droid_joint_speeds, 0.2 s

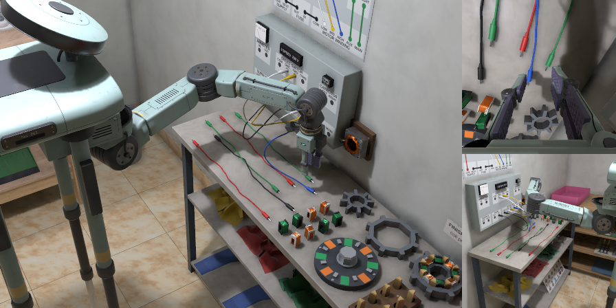R joints -18 99 85 84 -93 -94 3, 770 -235 87, 10 2 -99, 93 35 10, 39. Torso joints 609. Base. Camera -186 -1264 1223, 42 66 -62, 85 -53 1

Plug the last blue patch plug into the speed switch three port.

[0.03, -0.16, 0.05, 0.06, 0.08, 0.06, 0.49, 0.67, 0.000, 0.000, 0.000, 0.00]
